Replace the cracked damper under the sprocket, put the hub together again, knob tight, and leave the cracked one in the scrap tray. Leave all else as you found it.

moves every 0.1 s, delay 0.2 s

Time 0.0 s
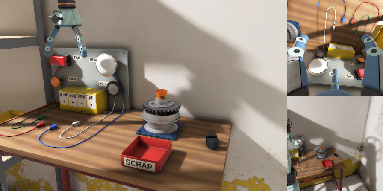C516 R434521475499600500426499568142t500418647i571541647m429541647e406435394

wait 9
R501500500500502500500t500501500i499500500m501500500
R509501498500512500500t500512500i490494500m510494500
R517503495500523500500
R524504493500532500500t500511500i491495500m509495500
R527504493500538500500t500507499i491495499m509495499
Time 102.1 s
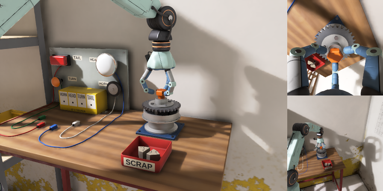C516 R515556454500600500598500519046t500469632i527516633m473516632e446460410

R500500500500442500500
R500500500500441500500
R500500500500441500500
R500500500500441500500
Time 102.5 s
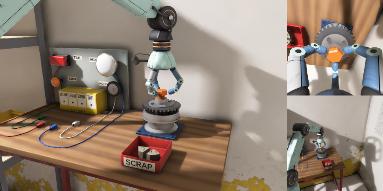C516 R515556454500600501558500581046t500469632i527516633m473516632e446460410

R500500500499442500500
R500500500499442500500
R500500500500441500500
R500500500500441500500t500502500i497498500m502498500
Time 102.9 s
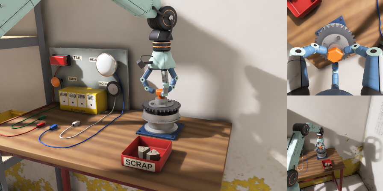C516 R515556454500600500475500597046t500469632i527516633m473516632e447460410

R500500500500441500500t500510500i490494500m510494500
R500500500500442500500t500510500i490494500
R500500500500461500500t500503499i496497499m504498499
R500501500500485500500t500508494i489492491m510494492
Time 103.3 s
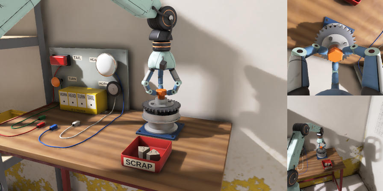C516 R515556454500600500405500532037t500473633i523515634m477513633e446460410

R500501501500497500500t500516489i480487482m519489483
Rt500519487i477485479m523487480
Rt500519489i477485481m522487483
Ri478484482
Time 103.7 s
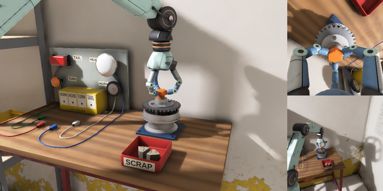C516 R515557454500600500402500519036t500474632i522514632m478513631e446460410

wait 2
R500499500500525500500
R500499500500550500500
R500499500501559500500
R500499500501559500500
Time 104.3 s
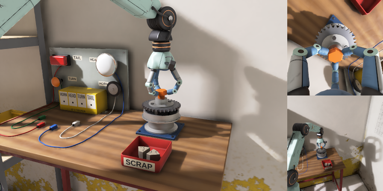C516 R515557454500600500405500533036t500474632i522514632m479513631e446460410

R500499500501560501500
R500499501501559501500
R500499501501559500500
R499499501500560500500
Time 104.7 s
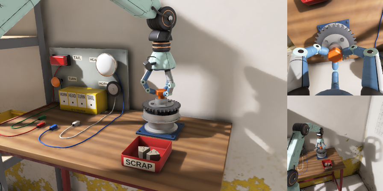C516 R515557454500600500465500594036t500474632i522514632m478513631e446460410

R499499501501560500500
R499499501501559500500
R500499501501560499500t500519488i479483482m522488483
R500499501501558499500
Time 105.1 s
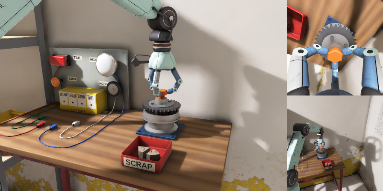C516 R515557454500600500551500586035t500474632i521514632m478512631e447460410

R499499501501548499500
R500499501501537500500
R500499502500532500500
R500499502500532499500
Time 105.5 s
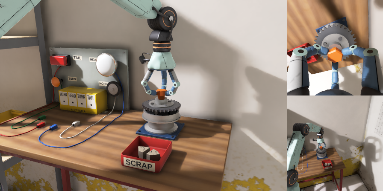C516 R515557453500600500598500522036t500474632i522514632m478513631e447460410

R500499502500532499500
R500499502500531499500
R500499502500531499500
R500499502500531499500i480482482
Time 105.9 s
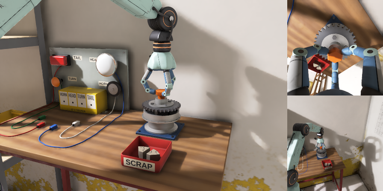C516 R515557453499600500597501474035t500474632i522514632m478513631e447461410

R500498502500531499500
R500498502500532499500
R501498502500532499500i477485483m519485484
R500498502500531499500i477489483m518482484
